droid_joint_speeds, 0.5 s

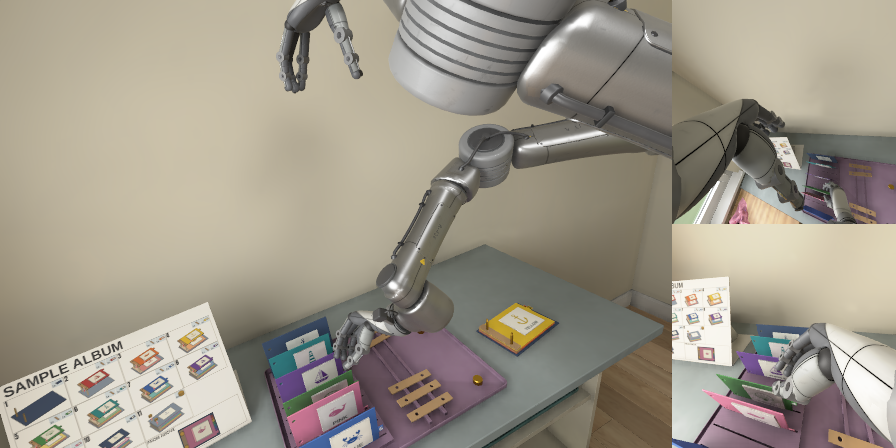R joints 94 5 -105 66 -138 60 -20, 712 174 150, 41 50 -77, 79 -61 3, 16, tips 16 35 134, 25 67 135, 6 67 135, -11 67 132. L joints 113 43 -58 79 80 -101 59, 691 76 706, 0 0 -100, -100 0 0, 104, tips 9 10 133, 25 -112 135, 6 -113 135, -11 -113 131. Torso joints 809. Base. Camera 379 609 690, 51 -77 -38, -86 -48 -18

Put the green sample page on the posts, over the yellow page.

[-0.11, -0.13, -0.08, -0.12, -0.15, 0.03, 0.09, 0.87, -0.001, 0.001, 0.000, 0.001, -0.004, 0.001, 0.000, -0.003, 0.001, 0.000, 0.000, 0.000, 0.00, 0.00, 0.00, 0.00, 0.00, 0.00, 0.00, 0.00, 0.000, 0.000, 0.000, 0.000, 0.000, 0.000, 0.000, 0.000, 0.000, 0.000, 0.000, 0.000, 0.000, 0.000, 0.000, 0.000]
